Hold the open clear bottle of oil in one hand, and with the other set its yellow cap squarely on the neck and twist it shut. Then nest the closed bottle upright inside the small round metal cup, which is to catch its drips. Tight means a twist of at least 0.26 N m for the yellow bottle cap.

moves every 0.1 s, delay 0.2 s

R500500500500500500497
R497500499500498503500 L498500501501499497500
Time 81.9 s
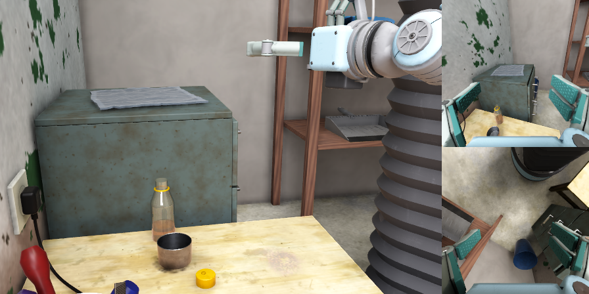C517 R585508539500600500432500426120e627469500 L525512406450507586586508550120e586461336

R493500497501495507496 L495501503504497493500
R488500494501492512500 L490503506507495487500
R482501491501489516496 L486505509509494482500
R477501490502486521500 L482506511512492477500
R473501488502483525497 L480508512514490473496
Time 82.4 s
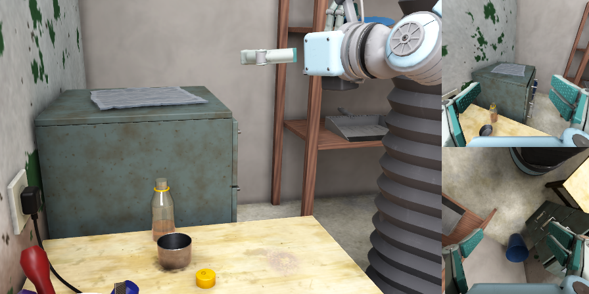C517 R581508537487599501440493421112e629471498 L522513408446508584584492554120e586463337

R473500486502482527500 L479508512514490472500
R473499485502482528500 L478507513514490472492
R473498484503482529497 L478507513514489472500
R474498483503482528494 L479507512514489472495
R474497481503482529500 L480507512515488472500
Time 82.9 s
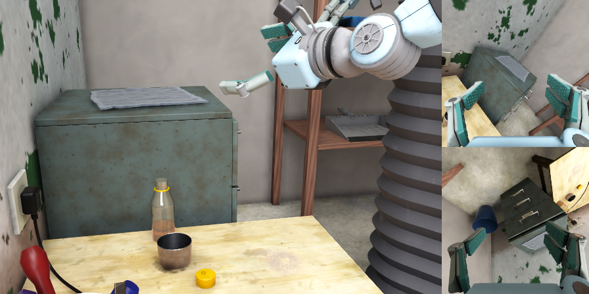C517 R566508529445583493476476406104e639477494 L510517415438515577556440557110e584468344

R475496481503483529497 L480507512515488472495
R476495481503483529500 L480506512515487472500
R477495481503484528497 L481505510515486474494
R480495483503487525500 L485504509514487477500
R486496487503491519500 L488503507511489481500
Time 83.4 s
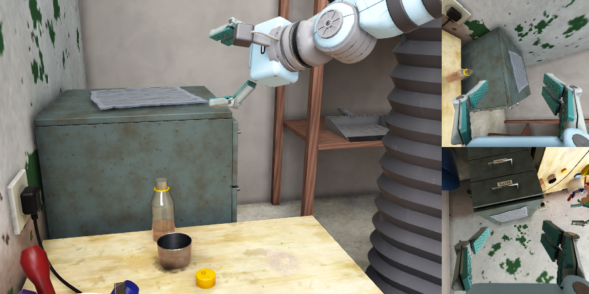C517 R551506518414542470524483405093e643479493 L498521422432529567498407538094e578473352

R490496490502493514500 L490502505509490484500
R491497491501494512496 L491501505509489485495
R492497492502495511500 L489501506512485482500
R494498494502496508500 L488501505514481480495
L489499505516479479500
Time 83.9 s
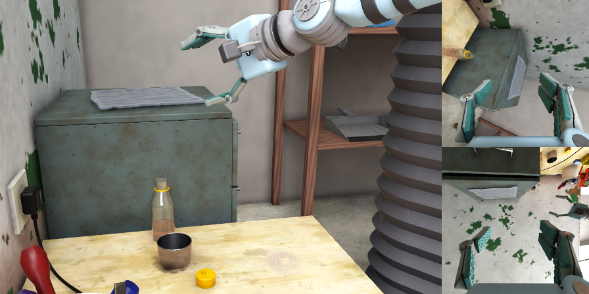C517 R545505512411520460540494408090e639477495 L493522425430538560464408517089e576475355

R500500499 L490499504516479479495
R500500499500500500500 L492499504516478480500
L493498503515477481495
L493498503515477481500
L493498503514477481495
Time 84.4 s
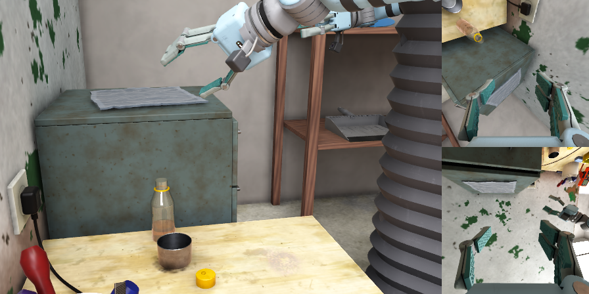C517 R544504511411516458542498409090e636476495 L487522427426551544434431470076e573478362

L494498503514477481500
L495498502515476481495
L495498502514476482500
L496497502514477483500
L497497502512479484500
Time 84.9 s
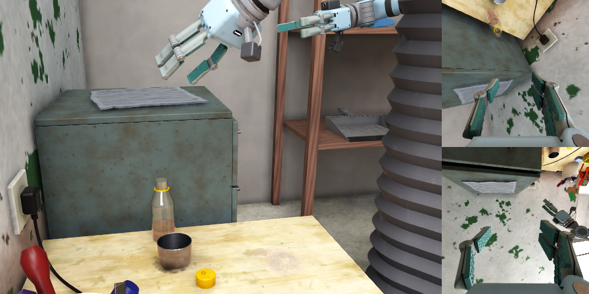C517 R544504511411516458542498409090e636476495 L484521429431567528440470426062e568479371

L497498502510483486500
L498499501507487490500
L499499501505492494497
R501499500 L500499500502496497497
L500499500
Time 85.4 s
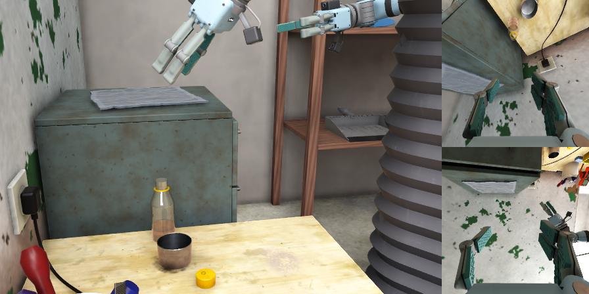C517 R544504511411516458542498409090e636476495 L482520430442579521465500406062e560478377

hold
hold
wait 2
R500501500 L500501500
R500504500e499504500 L500504500e500504499
R500509500e500510500 L500509500e500510499
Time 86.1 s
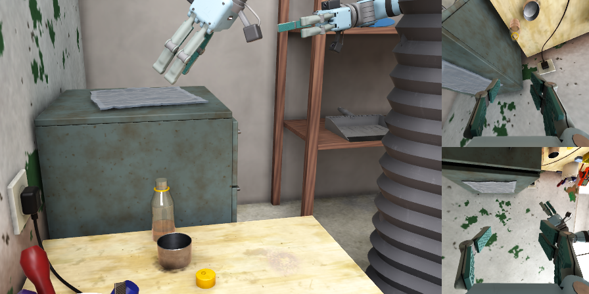C517 R544504511411516458542498409090e636476495 L482520430442579521466500406059e560478378

R500515500e500516500 L500515500e500516499
R500521500e499519501 L500520500e501520500
R500525500e498519502 L500525500e501521500
R500524500e498519502 L500525500e501521500
R500520500e499519501 L500520500e501520500
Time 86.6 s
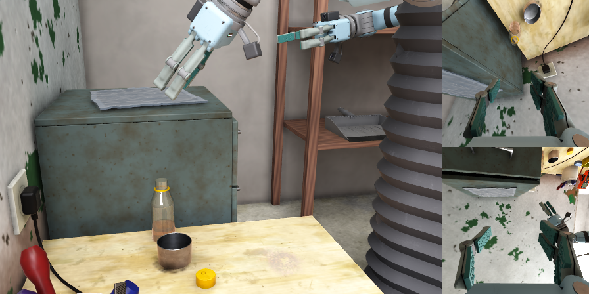C517 R544514511411516458542498409090e636484496 L482529429442579521466500406059e560486378

R500518500e500520500 L500517500e500519499
R500518500e500520500 L500518500e500520499
R500520500e500520500 L500520500e500520500
R500519500e500520500 L500519500e500520499
R500519500e500520500 L500519500e500520499
